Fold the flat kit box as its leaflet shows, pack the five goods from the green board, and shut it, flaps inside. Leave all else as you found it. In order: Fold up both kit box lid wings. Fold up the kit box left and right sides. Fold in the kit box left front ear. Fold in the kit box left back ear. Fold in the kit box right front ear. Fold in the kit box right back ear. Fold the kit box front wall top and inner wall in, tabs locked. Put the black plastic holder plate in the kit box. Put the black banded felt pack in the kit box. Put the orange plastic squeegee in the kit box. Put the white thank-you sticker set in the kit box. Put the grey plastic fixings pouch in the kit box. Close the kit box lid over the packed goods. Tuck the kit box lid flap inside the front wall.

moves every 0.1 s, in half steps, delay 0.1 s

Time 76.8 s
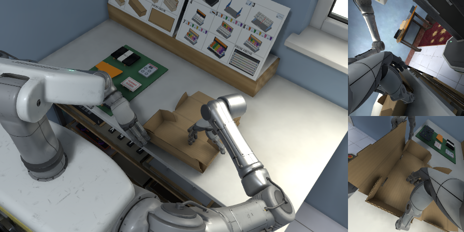C551 R533758430515595474423528558104t508485629i525614633m507615631r489617629e565708346 L471753439546589496460524588079t511496634i524402636m506401635r488401631e361684449

Rt499522504i499479505m500485505r500486502
Rt499519503i499482504
Rt498504500i500492501m500488503
Rt498500500i501500499m500491502r500497500
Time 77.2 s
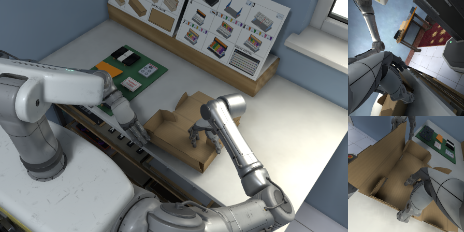C551 R533758430515595474423528558085t510500633i524594638m507608634r489604631e565708346 L471753439545589496460524588079t511496634i524402636m506401635r488401631e361683449

Rt498496500i501504499r500496500
Rt499501502i500496498m500487501r500495500 L503498505500500500500
Rt499502502i500496499r500492500 L506498515500504500500
Rt500502501i500498499r500491500 L515494517496506501500
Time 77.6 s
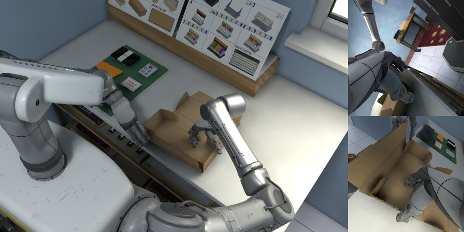C551 R533759429516595473424529558083t510495634i524592636m507597634r489598631e565708346 L471753441545589496461524589079t511496634i524402636m506401635r488403631e362684450

Rt500502501r500493500 L534488504487502502500r499500500
Rt500501501i500502500 L544484489483494503500r499499500
Rt500501500m500501501 L544482483485482504500r499498500
Rt500502500 L537484488489472504500
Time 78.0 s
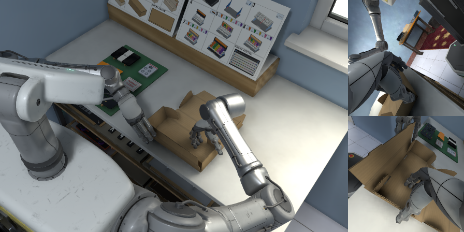C551 R534759429516595472424530557085t509493634i524594636m506594634r489591631e565708346 L478751440544589489457531585079t511496634i524402636m506401635r488403631e368686451

R501506494 L530488491491466503500r500497500
L525492494496464499500
Rt500501500m500500501r500498500 L519496497498464498500r499497500e486490498
L514498500499464496500e484484499
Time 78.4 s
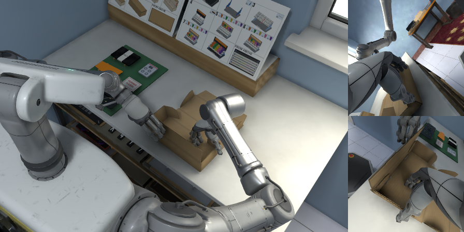C551 R534759429516595472424530557083t509495634i524594636m506594634r489590631e565708346 L484749440545589496438534571079t511497634i524402636m506401635r489401631e365685451

L511498504501464496500e484488497
Rt500501500i501499500 L510498502501470496500e487500494
L506496499e493504495
Rt499490497i501524497m501525499r499529497 L503498496500494498500e498504498
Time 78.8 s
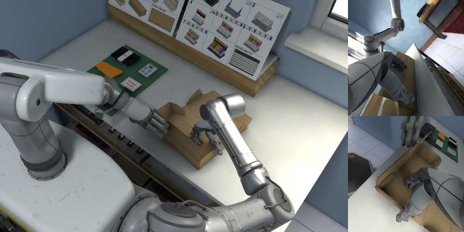C551 R534759429516594472424530557080t510496634i525593636m506592634r489589631e565708346 L485749441547588505426536557079t511497634i524402636m506401635r489401631e363683450

Rt500501500i500499500m501501501r499499500
Rt499492497i500522496m501523498r500523497 Lr499498500
Rt500498499i500509498m500514499r500511499 L502500500
Rt500503501i500496500m500499501r500494500 L500500498
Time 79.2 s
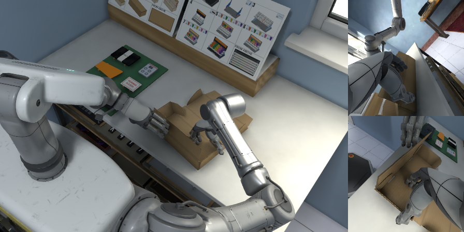C551 R534758429516595472424530558103t509488631i525611634m507604633r489605631e565708346 L485749440547588505426536557079t511497634i524402636m506401635r488401631e362683450

Rt500504503i500500502m500507502r499508500 L485500483
Rt500498500i500508499m500514500r500515498 L462500463
Rt499493497i500515495m500522498r500519496 L440504449
Rm500524496r500519495 L430504449t500501500i500499500
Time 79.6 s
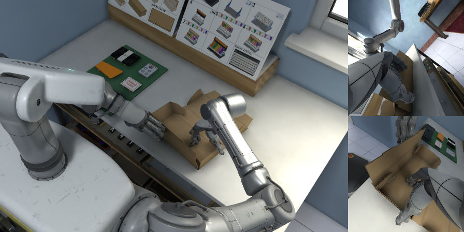C551 R534758429516595473424529558104t508488632i525612635m507607634r489611631e565708346 L479749434547588505426536557079t511497634i524402636m506401635r488400631e355683446

Rt500497498i500507496m500523496r499515495 L427484475r500499500
Rm500523496 L433456511500502502500m500499500
Rm500523496r500498501 L462452534498514510500t499504500i500496500m500496500r500497500e500400533
Rm500522496r500494502 L497460538499526518500t500501500i500499500m500499500r501500500e536442541
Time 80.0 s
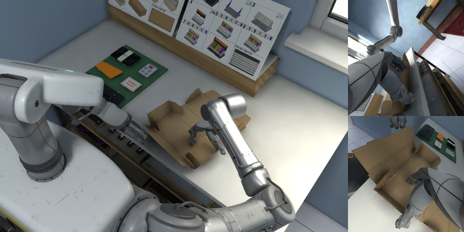C551 R534758429516595473424529558104t508485630i525615634m507614632r488624626e565708346 L465743435545589505427534559082t511498634i525400636m506400635r488398631e347668446

Rm499521496 L521464532497534520500t500503500i500497500m500497500r501497500e556484540
Rm499522496r500497501 L527466533496536522500t500501500i500499500r500499500e564492541
L528470535496532522500t499504500i500495500m500495500r500496500e574498541
Rm498523496 L536476539498528524500t500501500i500499500m500499500r500499500
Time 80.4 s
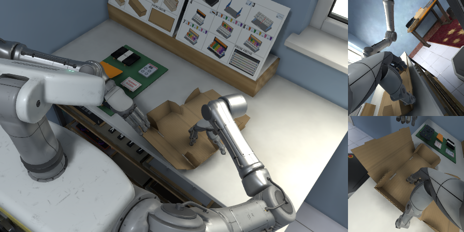C551 R534758429515595474424528558104t508485630i525615634m507618632r488618628e566708346 L469737441532595494438526574089t510502634i525396636m506396636r489396631e359666454

Rm498519496 L556490550496514524500t499503500i500497500m500497500r500497500
L579506562494498525500t500501500i500499500m500499500
L592516569494490525500t499504500i500495500m500495500r500495500
L596518569496488526500t500502500i500498500m500499500r500499500e633510529
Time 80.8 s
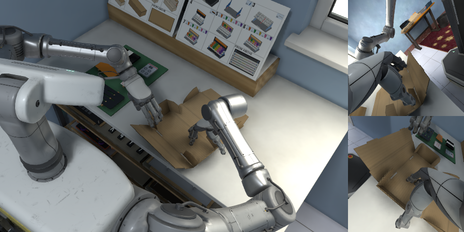C551 R534758429515595474423528558104t508485630i525615634m507620632r488618629e566708346 L482738453515598489437518575096t510505634i525392636m506393636r489392632e380669461

Rm498516497 L594520569496486526500t499504500i500497500m500496500r500497500e636504522
Rm498515497 L592520569496486524500t500501500i500499500m500498500r500499500
L568542552493490515500t499504499i500496499m500495499r500495500
Rm497514497 L542570530493494505500t499506497i500494497m500493497r500493498
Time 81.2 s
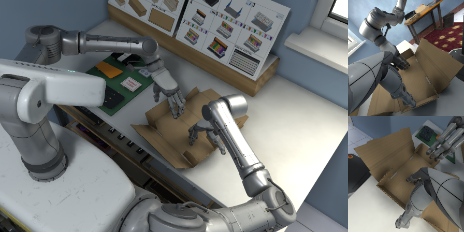C551 R534758429515595474423527558104t508485630i525615634m507620632r488618629e566708345 L500744466500599484429511569103t509508633i525389635m506389635r489389632e406672463

L526570500500498502500t499510496i500489495m500490496r500490495
Rm497513498 L528546476509498508500t499509496i500490495
L532528467518500515500t500498499i500491495m500496498e541490497
Rm498513498 L527524470523502522500t501492502e549476500
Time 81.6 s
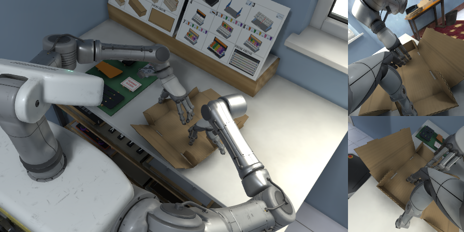C551 R534758429515595474423528558104t508485630i525615634m506619633r488618629e566708346 L504753464493599490426502568104t507528625i524382633m507380631r489379627e415675462

L520524477524502526500t502488504
L513528484522502526500t502488503
Rm499512498 L505532493518502523500t502488503
L500532498515502519500t502488503
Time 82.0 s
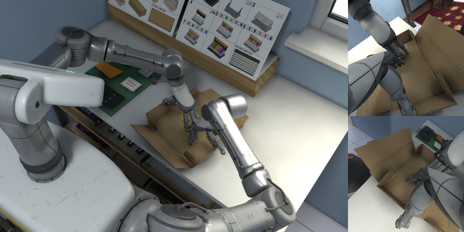C551 R534758429515595474423527558104t508485630i525615634m506620632r488618629e566708346 L506756463472595509429472564104t507522626i524381632m507379631r489379627e426669461

Rm499511498 L498526498507504509500t502488503
L498520498500504502500
Rm499510499 Lt501489503
Rm500509499 Lm499499501
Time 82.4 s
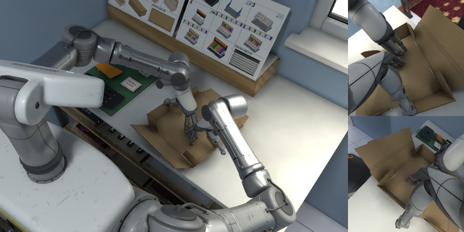C551 R534758429515595474423528558104t508485630i525615634m506621632r489618629e566708346 L506757463467593515430465563104t508520627i524381632m507380630r489379627e429668461

Lt502489503
Rm500508499 Lm498499501
L494518499t502488503
Rm500507499 L490498500494502499500t502487504m498499502
Rr500501500 L481476503492502497500
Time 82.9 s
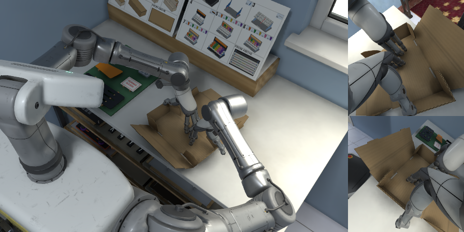C551 R534758429515596474423527558104t508485630i525615634m506620632r489618629e566708346 L506757463467593515431465563104t508519628i524381632m507379630r489379627e428668461

L464468522486502487500e447486515
Rm498507500 L448472544478502476500t500496501m501501499e427502514
L457490539474500473500t499507498i501496497e438520506
Rm498506500 L476508520476500474500t499510498i501496497
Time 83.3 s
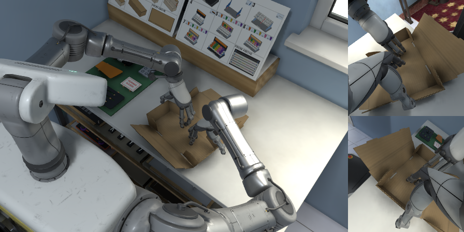C551 R534758429515595474423527558104t508485630i525615634m507619632r489619629e566708345 L499751469477597505429480567104t509508631i524381632m506379631r489379627e416667464

Rr500499500 L493518505478500476500t499508498i501496497
L500518502479500478500i500496497
L508514489490500490500i500496497
Rm498506501 L519508475503500505500i500496497
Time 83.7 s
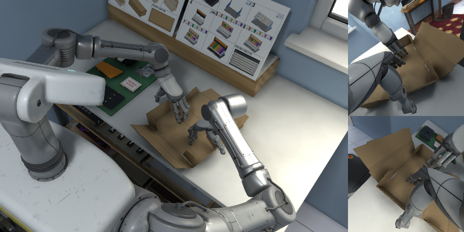C551 R534758429515595474423528558104t508485630i525615634m507619632r489618629e566708346 L499755469493599490427502569104t508517629i525381632m507379631r489379627e412675462

L523504474514500515500
L517506483517500519500
L510508492519500520500
Rm499506500 L505510495519500521500
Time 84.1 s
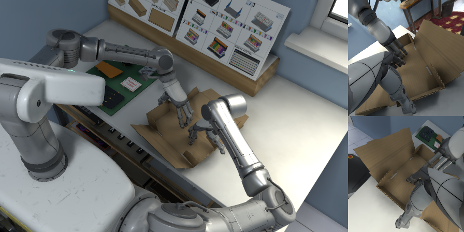C551 R534758429515595474423527558104t508485630i525615634m506619633r489618629e566708346 L502756466483598499428488568104t508518628i525381632m507379631r489379627e418672462

L503514496521498522500e543480497
Rm499506500 L500518500519498521500t500501500
L498512500514500515500
hold
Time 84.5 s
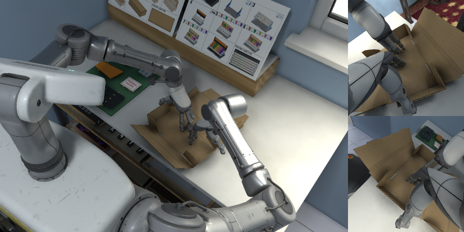C551 R534758429515595474423528558104t508485630i525615634m506619633r489618629e565708346 L502758466469595511430470565104t508518628i525381632m508380629r489379627e425668462

Rm499505500 Lm498499502
Rm499504500 Lt500499500
L493514503m498499503
hold
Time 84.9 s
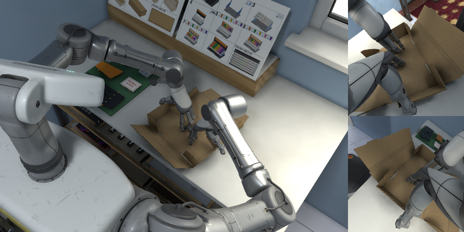C551 R534758429515595474423528558104t508485630i525615634m506619632r489618629e565708346 L502758466470595512430470565104t508518628i525381632m508379629r489379627e424668462

Rm500504501 L496508499498500502500m497499503
L499500494493500495500
L501498492493500493500
L504498490
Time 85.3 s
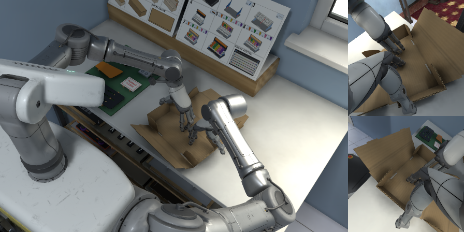C551 R534758430515596474423527558104t508485630i525615634m507618632r489618629e565708346 L502758465473596508429475566104t508518628i525381632m505379633r489379627e422669462

L503506496501500504500m501500498
L498516502508500510500
R501496492 L495516503508500510500
R501470492494500497500i501500500m499502501 Lm500501501
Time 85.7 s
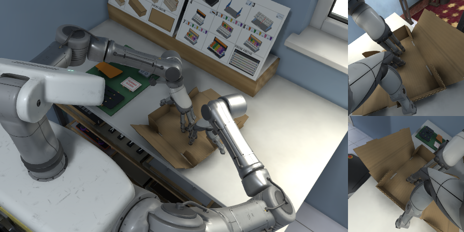C551 R534758429515595474423528558104t508485630i525615634m506619633r489618629e566708346 L503758464472595510430472566104t508518628i525381632m507378629r489379627e424669462

R499456492505500505500t500503502i500499500m501495501r500497502
R498456487518500515500t500503501i500495502m501493501r500494503
R497464481525500521500t500499500i500499500r500498501e510522443 Lm498502503
R497466481528500523500t500501501i500499500m500495501r500498501
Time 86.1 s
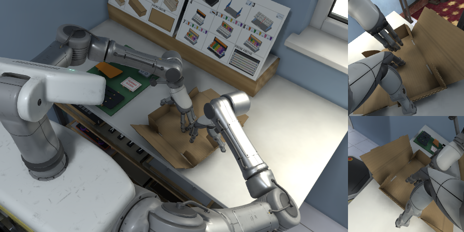C551 R533750428509598481422519560104t508487631i525610636m507616634r489614631e569709339 L503758465472596510430473566104t508518628i525381632m508378629r489379627e423669462

R494468479528498523500t500503502i500498500m500495501r500496500
R490468474529500521500t501506503i500497500m500495501r500494500 Lm498503503
R473466455530502515500t501508502i500495500m500494501r500495500
R453466433531506509500t501509501i500496500m500494500r500495500 Lm498503504
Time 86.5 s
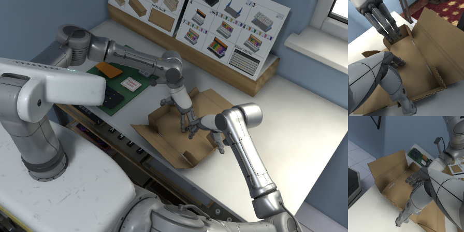C551 R531743424494600501421495561102t509490633i525607636m507610635r489609631e569714324 L503758465472596510430473566104t508518628i525381632m507378630r489379627e423669462

R437472420530506503500t502510501i500495500m500492500r500494500 Lm497503504
R431480417529506497500t501503500i500496500m500495500r500495500e462548400
R426494420524504490500t498485494i500496500m500495500r500495500e451550410
R422506424521502485500t498486496i500497500e438550422
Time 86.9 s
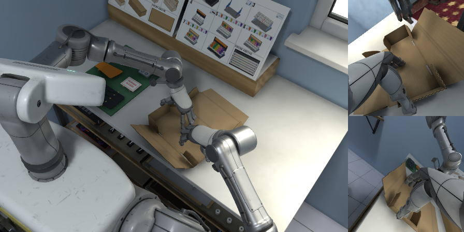C551 R519738409495597523423482562086t510499634i525601636m507602635r489602631e562724303 L503758464473596510430473566104t508518628i525381632m507379631r489379627e423669462

R435510442515500486500t499495500 L491516503505498509500
R459506467510500492500t501506503m500499500
R479504482505498495500t501510502 Lm498503502
R486504487503498496500t502511501 L493518503
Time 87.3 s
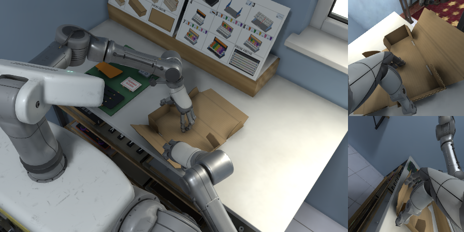C551 R508739399503595532422482560091t509491633i524599636m506599635r489600631e554730294 L503758464473596510430473566104t508518628i525381632m506379631r489379627e423669462

R484502487503500496500t502510500
R474496500505500493500t500505501i500496500m500498500e538474513 Lm497503502
R467494504507500493500t500498500i501500500m500499500e624406544 L491516503
R484504487t500501500i500501500e682330554
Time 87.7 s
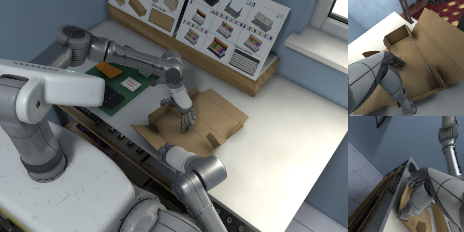C551 R504739398507593535421484560079t511502635i524596636m506598635r489600631e563723297 L503758464473596510430473566104t508518628i525381632m506379631r489379627e423669462

R499512471500500500500t500508500i500497500m500498500e658320550
R499508471500500500500t501520500i499489500m500495500e587380535
R489512480505500495500t500497499i500502500m500501500e528460517
R486532487515502486500t499495499i500504500m500501500r500498500e482528487
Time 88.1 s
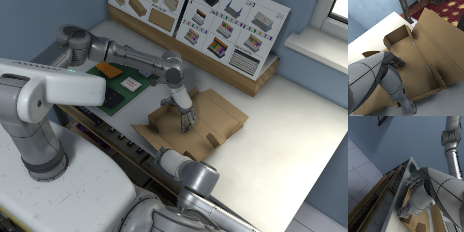C551 R502740393509592537421484560063t512513635i524591636m506595635r489600631e583700304 L503758464472596509430473566104t508518628i525381632m507380630r489379627e423669462

R487550494522504479500t499491499i500507500m500504500r500499500e454566462
R492560499526508478500m500502500e440576449
R495562503528508476500r500501500e435572444
R499564504528508476500 Lm497503503
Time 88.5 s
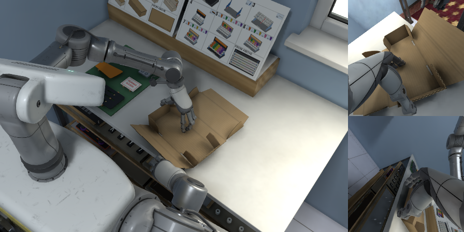C551 R501750393523583550422485561078t511504634i524598636m506598635r489599631e572714295 L503758464472596510430473566104t508518628i525381632m507379630r489379627e423669462

R497554504524506478500
R498530502 Lm496503503
hold
hold
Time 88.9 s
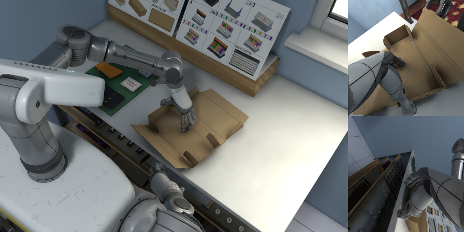C551 R501758394535573559422487561079t511504634i524598636m506599635r489599631e564721288 L503758464473596510430473566104t508518628i525381632m506379631r489379627e423669462

R500500500
R500500500
Re486510489
Re454530464
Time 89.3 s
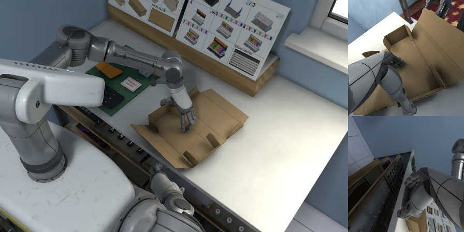C551 R501758394535573559422487561079t511504634i524598636m506599635r489599631e563721287 L503758464473596509430473566104t508518628i525381632m506379631r489379627e423669462

Re423546442
R498500500e405550437
Re396546442
Re389542448 Lm497503502
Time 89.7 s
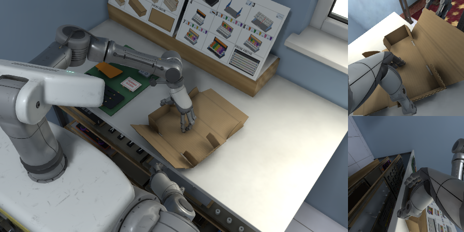C551 R501759394534573559422487561079t511504634i524598636m506599635r489599631e546731275 L503758464473596510430473566104t508518628i525381632m506379631r489379627e423669462

R500500500500502498500e384538456
Re381534463
R498498500e375530472
Re369524481
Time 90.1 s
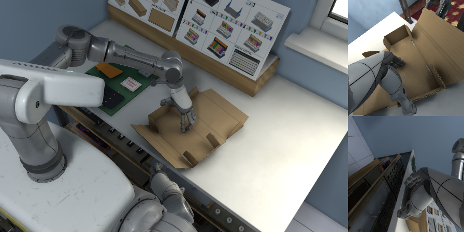C551 R501758394534573559422487561079t511504634i524598636m506599635r489599631e522737267 L503758464473596510430473566104t508518628i525381632m506379631r489379627e424669462

Re366518491
Re391510497
hold
hold
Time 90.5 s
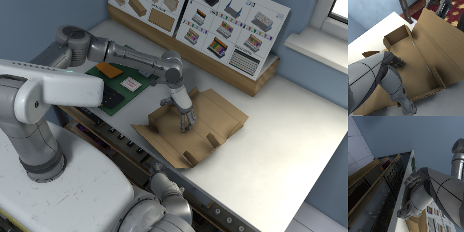C551 R501758394535573559422487562079t511504634i524598636m506599635r489599631e502740266 L503758464473596510430473566104t508518628i525381632m506379630r489379627e424669462

hold
R520494516503494505500e544504516
R539490531505486509500e596502529
R547484532504478513500e640492534
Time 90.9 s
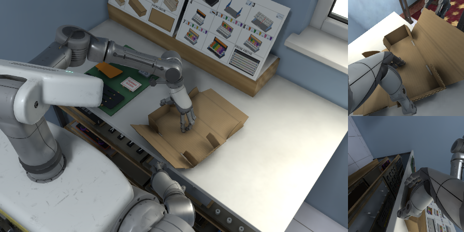C551 R504757397530572562420484558079t511504634i524599636m506599635r489599631e510740269 L503758464473596510430473566104t508518628i525381632m506379630r489379627e424669462

R540482525501472516500e657474531 Lm498504503
R535480518499470520500
R536480516497470520500
R536484516495468519500
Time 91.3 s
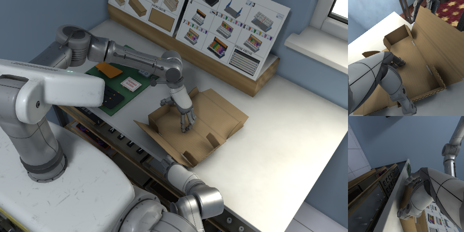C551 R511754401508575566413474541079t511504634i524599636m506599635r489600631e542733275 L503758464473596510430473566104t508518628i525381632m507379631r489379627e423669462

R533486518493468517500r499499500
R533488518491468517500
R531490518489468514500r499499501e606420565
R533490518488468512500 Lm497503503
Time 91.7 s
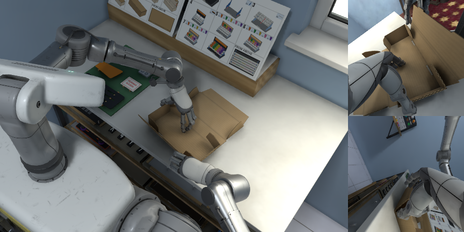C551 R517752405486578561409466523079t511504634i524599636m506599635r489600631e568716286 L503758464473596510430473566104t508518628i525381632m507379631r489379627e423669462

R528490515490470512500r499498501
R518492511492480509500
Rr500497500 Lm496503503
hold
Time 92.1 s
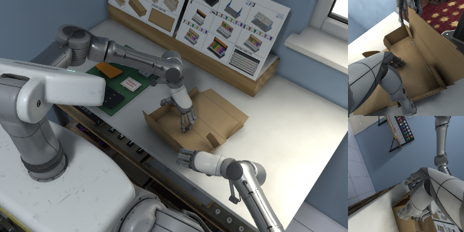C551 R520750407473580554408461511079t511503634i524599636m506599635r488600632e575710295 L503758464473596509430473566104t508518628i525381632m507379631r489379627e423669462

Rr500497499
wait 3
R500500502r500499500
hold
Lm497503502
hold
hold
R490496523491510503500r499499501
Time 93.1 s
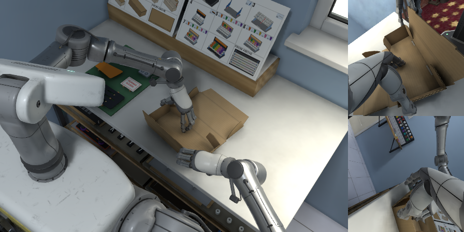C551 R520751407473580554408461511079t511503634i524599636m506599635r489599631e575710295 L503758464473596509430473566104t508518628i525381632m507379631r489379627e423669462

R482492544485520506500
R480490547483528507500
R486492536485532504500
R490494525491534505500r499500500
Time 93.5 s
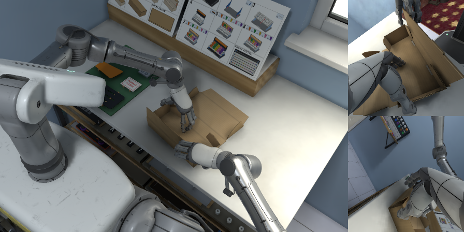C551 R518750414477584549413460528079t511503634i524599636m506599635r489598632e573713301 L503758464473596509430473566104t508518628i525381632m507380631r489379627e423669462

R497496518495536505500 Lm496502502
R499498516497538504500r499501500 Lt500500501
R501500516498536500500
R502500513498524498500r497500500 Lm499502502
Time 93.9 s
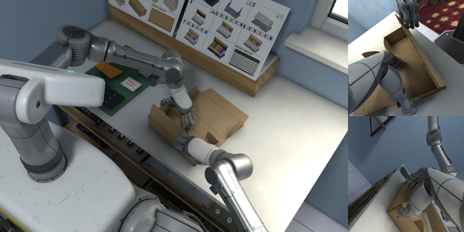C551 R518749417487586550423459550080t511503634i524599636m506599635r491599631e564723297 L503758464473596510430473566104t508519628i525381632m504380631r489379627e423669462

hold
R503504505500504500500t500502501 Lt500498500m500502502
Rt500503501r496499500 Lt500497500
Rr495499501
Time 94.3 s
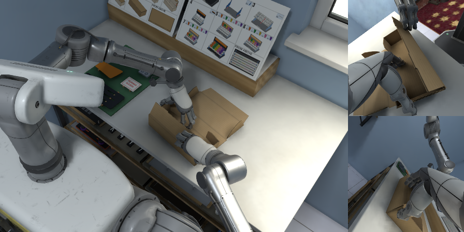C551 R518748418491586551427459555081t511502634i524599636m506599635r491600631e561725296 L503758465473596510430473566104t508519628i525381632m505380630r489379627e423669462

R503504505496504499500r496497501 Lm500502502
R508504514490514496500t500508500i500497500m500498500r498494501 Lm500502503
R514506523482524497500t500514500i500494500m500496500 Lm501502503
R516506525479530504500t500516500i500493500m500495500
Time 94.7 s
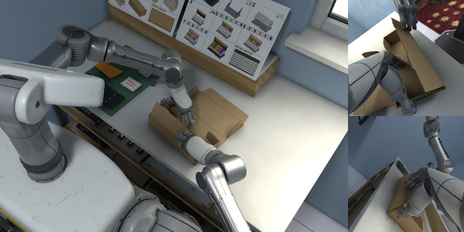C551 R518749419495587548429462560076t511505634i524597636m506598635r491599631e557728298 L503758465473596510429473565104t508517628i525381632m505379630r489379627e423669462

R516504523480530513500t500510500i500497500m500498500
R515504521477528514500t500509500i500499500m498496500r499494500
R515506521475528514500t500506500i500501500 Lm503502502
R513510520470524507500t500504500i500502500m499497501 Lm504501502
